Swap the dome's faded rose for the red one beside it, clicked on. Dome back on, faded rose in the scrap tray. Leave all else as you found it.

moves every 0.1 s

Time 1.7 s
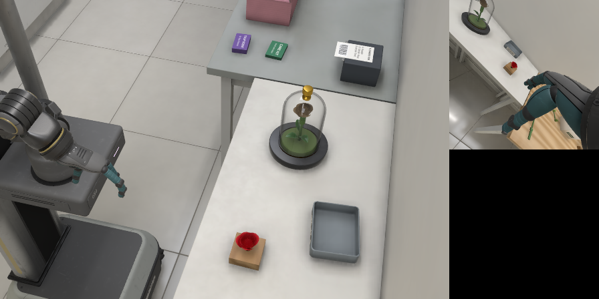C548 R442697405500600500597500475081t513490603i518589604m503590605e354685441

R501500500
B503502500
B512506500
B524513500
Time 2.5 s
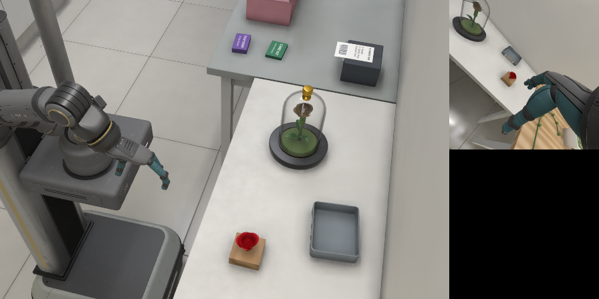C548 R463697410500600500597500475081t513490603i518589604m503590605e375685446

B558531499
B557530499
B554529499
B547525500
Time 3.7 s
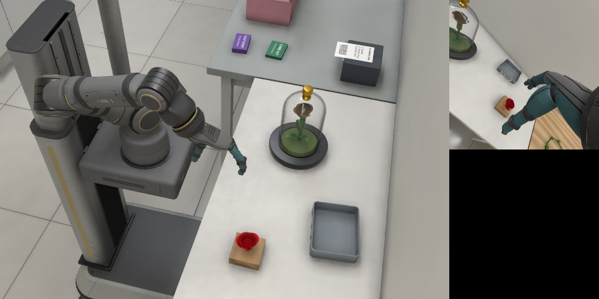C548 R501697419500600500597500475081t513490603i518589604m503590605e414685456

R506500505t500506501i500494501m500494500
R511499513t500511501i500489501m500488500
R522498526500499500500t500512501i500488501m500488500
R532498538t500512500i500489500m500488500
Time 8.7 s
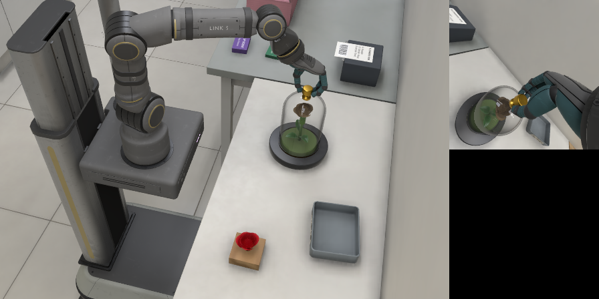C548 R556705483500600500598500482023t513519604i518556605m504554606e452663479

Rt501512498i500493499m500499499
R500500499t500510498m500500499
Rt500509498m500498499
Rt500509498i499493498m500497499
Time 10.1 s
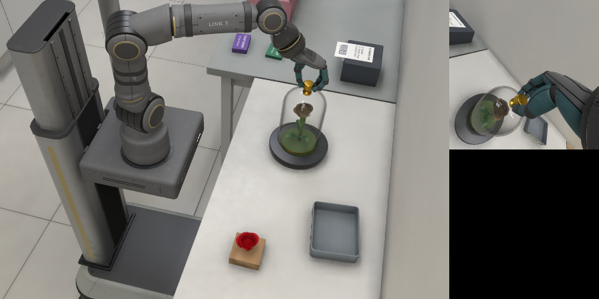C548 R556700483500600500598500482020t513523604i518555605m503555605e452663480

R501436499t502513497i499490497m500496499
R501429500
R500428505
R500437521500500500500
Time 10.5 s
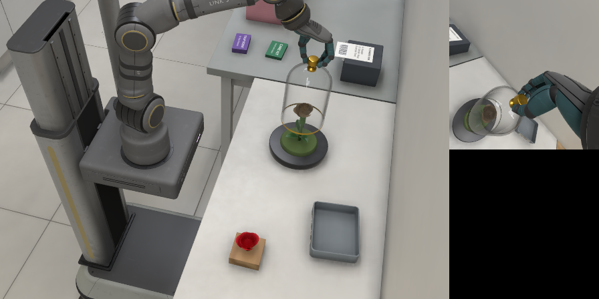C548 R556679483500600500598500481019t513522605i517554605m503554605e458662488

R501451540
R502470557
R503487566
R502507567e502504523
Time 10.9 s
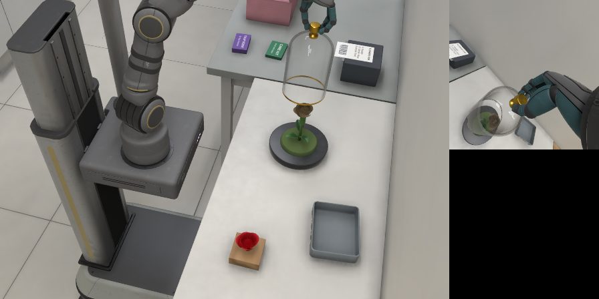C548 R557667498500600500598500481019t513522605i517554605m503554605e466664499

R502523563
R501541551
R501554539
R501564530
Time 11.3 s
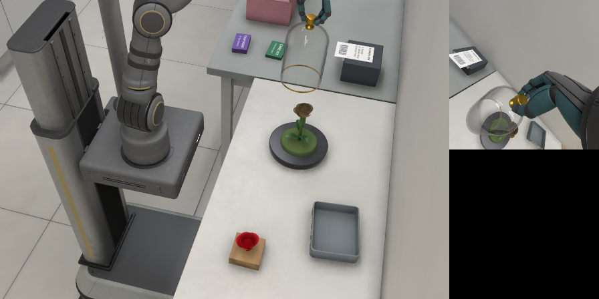C548 R558674514500600500598500481019t513522605i517554605m503554605e463664502

R500568524
R500568518
R500565513
R500553507
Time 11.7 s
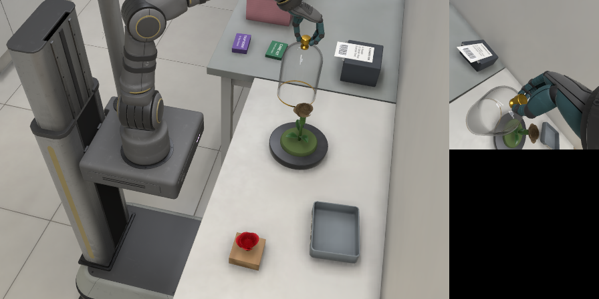C548 R558695521500600500598500481019t513522605i517554605m503554605e459663496

R499540503
R499528500t500513496
R500519499
R500511499
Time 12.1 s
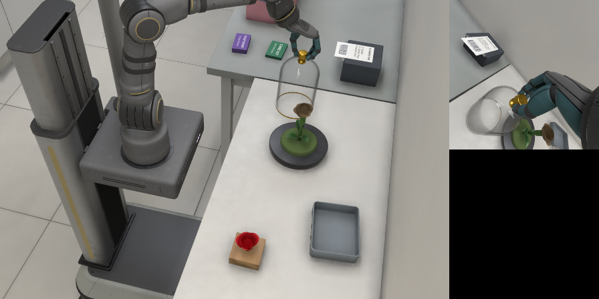C548 R558708523500600500598500481019t513523604i517554605m503554605e459662495

hold
hold
Rt501512497i500493498m501494498
R500501499
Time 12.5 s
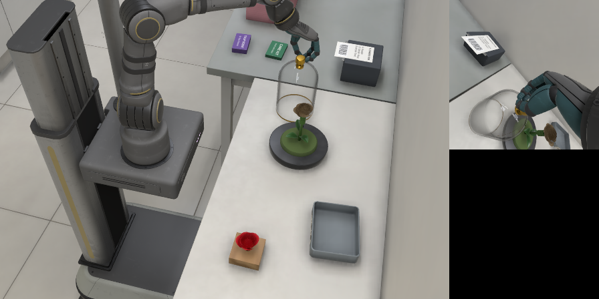C548 R558710523500600500598500481001t513534601i517545603m503551604e459662495

R500500498i500498500m500497499
Ri500497500
Rt500496501i500504501m500504501
R500499499t499481503i501518502m500516502
R501498499t499471503i500526502m500521502
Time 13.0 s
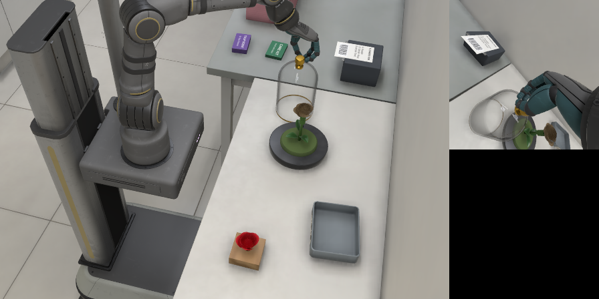C548 R558710523500600500598500481010t514530603i517550604m504555605e459662495

R501497499t499472502i500525501m500518501
R501492499m500512500
R500486498t500493499m500507499
R499480488
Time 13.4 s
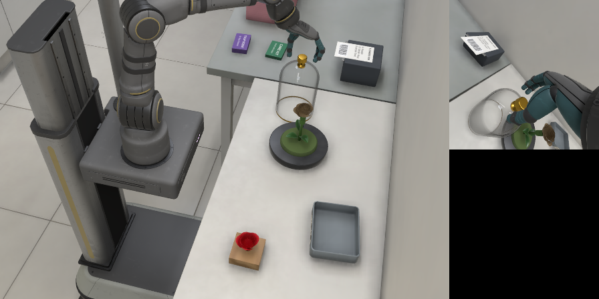C548 R558708523500600500598500481058t513503605i517575606m503574606e459662495

R499477475
R499485458
R499497445e495501456
R498508437
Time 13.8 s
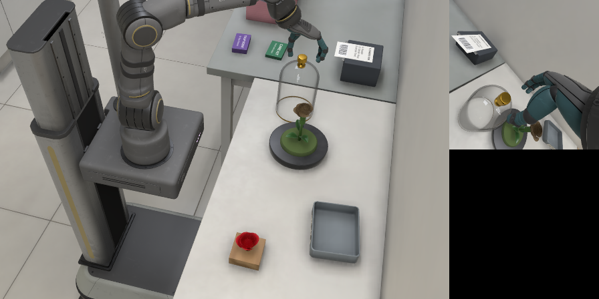C548 R557703513500600500598500481059t513503604i518575606m503575605e458662487

R498514434
R498516435
R498515438
R498512449e491507473
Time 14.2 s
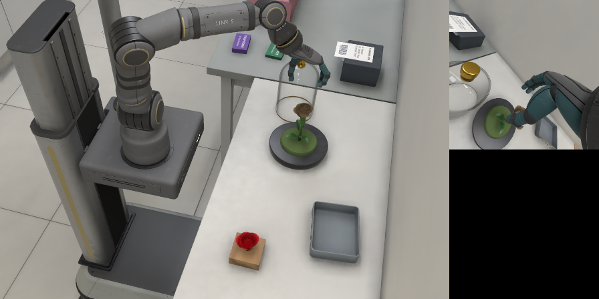C548 R557708493500600500598500481059t513503604i517575606m503575605e455664474

R499509462e494506480
R499505477
hold
hold
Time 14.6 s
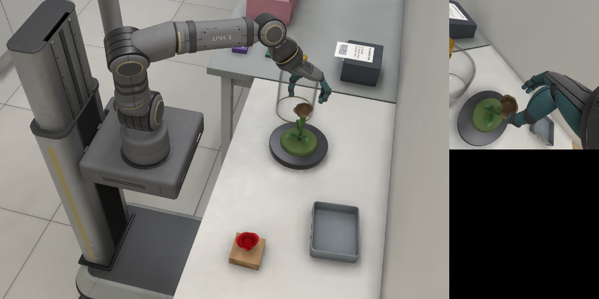C548 R556710483500600500598500481059t513503604i517575605m503575605e453665469

hold
hold
R501506500
R500512500
